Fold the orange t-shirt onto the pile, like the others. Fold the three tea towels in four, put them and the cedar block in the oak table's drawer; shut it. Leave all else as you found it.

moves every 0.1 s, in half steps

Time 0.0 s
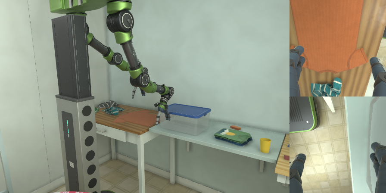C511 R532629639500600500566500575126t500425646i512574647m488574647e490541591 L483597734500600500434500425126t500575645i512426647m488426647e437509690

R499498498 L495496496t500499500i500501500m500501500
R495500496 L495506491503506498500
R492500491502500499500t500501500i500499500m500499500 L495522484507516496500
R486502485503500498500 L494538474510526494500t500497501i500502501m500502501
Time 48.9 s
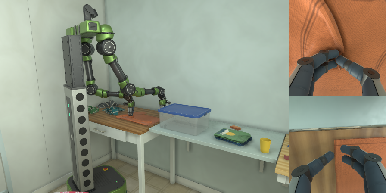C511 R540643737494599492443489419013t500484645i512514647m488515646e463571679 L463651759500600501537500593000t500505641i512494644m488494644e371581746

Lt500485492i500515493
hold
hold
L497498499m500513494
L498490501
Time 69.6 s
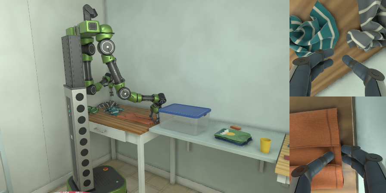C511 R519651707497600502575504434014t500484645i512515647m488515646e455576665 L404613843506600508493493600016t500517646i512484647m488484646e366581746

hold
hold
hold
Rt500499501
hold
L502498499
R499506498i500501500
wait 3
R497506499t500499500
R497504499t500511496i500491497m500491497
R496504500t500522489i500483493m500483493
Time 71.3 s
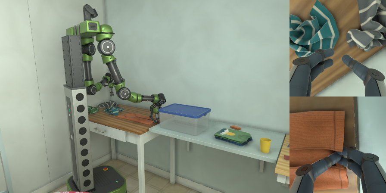C511 R518652708497600502575503434000t500497639i512506643m488506643e454577665 L404613843506600508493493600016t500517646i512484647m488484646e366581746

Rm500485493
hold
R500494500m500484492
R497470502498500497500t500517490i500485492
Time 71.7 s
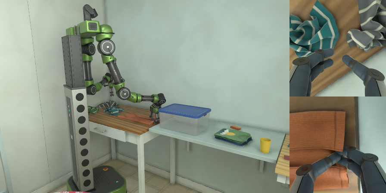C511 R518652708497600502575503434000t500497640i512505643m488505643e454576665 L404613843506600508493493600016t500517646i512484647m488484646e366581746

R493440504494500494500
R486422508493500492500
R483416510492500491500i500484492
R477420516492500491500
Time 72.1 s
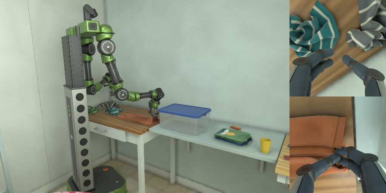C511 R516640709502600498575497434000t500497640i512505643m488505643e450578664 L404613843506600508493493600016t500517646i512484647m488484646e366581746

R473422521492500491500
R469426526492500491500
R464430529493500492500m500484492
R459434534493500492500
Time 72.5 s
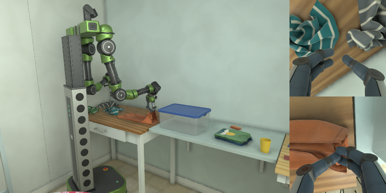C511 R512628714507600494575490434000t500497640i512505643m488505643e446579664 L404613843506600508493493600016t500517646i512484647m488484646e366581746

R457440533493500492500
R468458524
R482476513t500518489
Rm500484492
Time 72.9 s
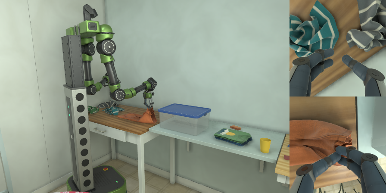C511 R507621717510599491575486435000t500497640i512505643m488505643e443579665 L404613843506600508493493600016t500517646i512484647m488484646e366581746

hold
hold
hold
R499500498
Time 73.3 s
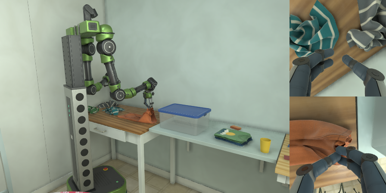C511 R507621718510599491575487435000t500497640i512505643m488505643e443579665 L404613843506600508493493600016t500517646i512484647m488484646e366581746

hold
R501502497
hold
hold
R499498498
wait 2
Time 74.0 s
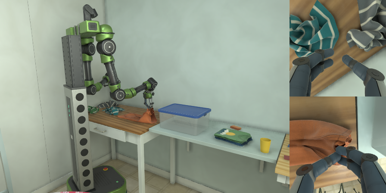C511 R507621717510599491575487435000t500497640i512505643m488505643e443579665 L404613843506600508493493600016t500517646i512484647m488484646e366581746

R505508492
R512518486501500502500
R520526479502500503500
R523528479503500505500
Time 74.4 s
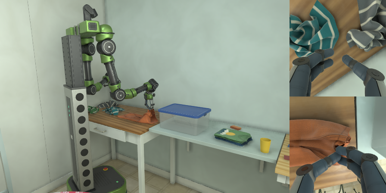C511 R509624715509599492575488435000t500497640i512505643m488505643e444579665 L404613843506600508493493600016t500517646i512484647m488484646e366581746

R521530480505500504500
R519530482505500504500
R518532483505500504500
R518532483
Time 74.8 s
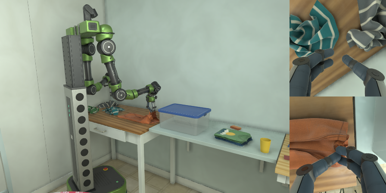C511 R513630713506600495575492435000t500497640i512505643m488505644e446579664 L404613843506600508493493600016t500517646i512484647m488484646e366581746

R516534484504500502500
R516534484505500504500
R514536485
R512536486505500504500
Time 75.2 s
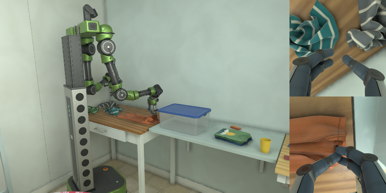C511 R515635711504600497575495434000t500497640i512505643m488505644e448578664 L404613843506600508493493600016t500517646i512484647m488484646e366581746

R511538487503500505500
R510538489503500505500
R508538490505500504500
R508536490505500504500
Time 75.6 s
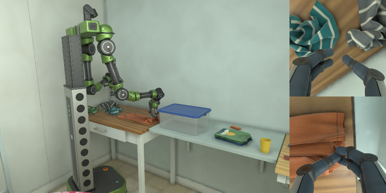C511 R517642709501600499575499434000t500497640i512505643m488505644e450578664 L404613843506600508493493600016t500517646i512484647m488484646e366581746

R507534491
R508530493504500502500
R505528492502500503500
R503524493502500503500
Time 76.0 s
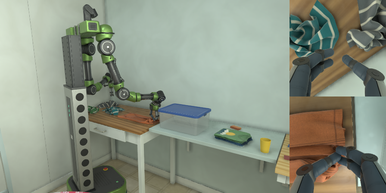C511 R518647708499600501575501434000t500497640i512505643m488505644e452577664 L404613843506600508493493600016t500517646i512484647m488484646e366581746

R503522493502500503500
R502518496
R502510496503500501500
hold
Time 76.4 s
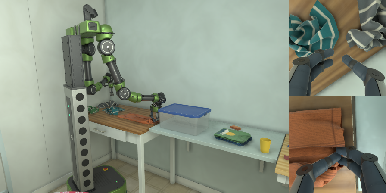C511 R519650707498600502575503434000t500497640i512505643m488505644e454577665 L404613843506600508493493600016t500517646i512484647m488484646e366581746

R499500498
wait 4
Rt500517490i500485492
Rt500515491i500486493m500485493
Rt500514492i500487494m500486494
R501498497t500508497i500492497m500492497
Rt500496503i500502501m500502501
R502498496t500489505i500509503m500508503
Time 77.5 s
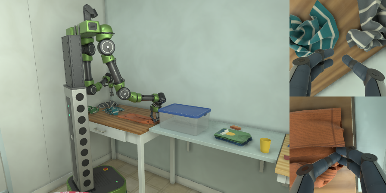C511 R519650707498600502575503434000t500496641i512506644m488506645e454576665 L404613843506600508493493600016t500517646i512484647m488484646e366581746

R502500496t500485504i500511502m500511502
R504500495t500487503i500510502m500510502
R505498492t500493501m500506500
R508490490t500498500i500502500m500502500
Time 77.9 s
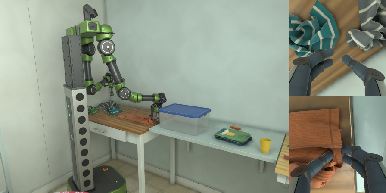C511 R520650707498600502575503434017t500482645i512516647m488516647e455576665 L404613843506600508493493600016t500517646i512484647m488484646e366581746

R509478488i500501500m500501500
R512466488
R512458488500502500500
R505452492500510500500
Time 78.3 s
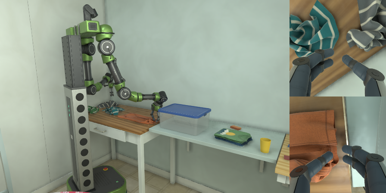C511 R522646705498600502575503434018t500482645i512517647m488517647e456576664 L404613843506600508493493600016t500517646i512484647m488484646e366581746

R499448494497520499500
R489444497497528499500
R486442497497530499500
R483442499499530498500
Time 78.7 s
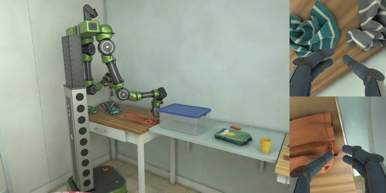C511 R521637704498600501566502425018t500482645i512517647m488517647e452577663 L404613843506600508493493600016t500517646i512484647m488484646e366581746

R480446498499530498500
R479452496498530497500
R479462496496532498500
R479470496499534498500
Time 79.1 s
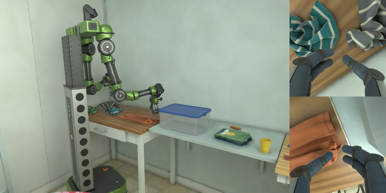C511 R518629704500600500552500415018t500482645i512517647m488517647e446579661 L404613843506600508493493600016t500517646i512484647m488484646e366581746

R480476493500538500500
R477482493500540500500
R479484492500540500500
R476486491500540500500
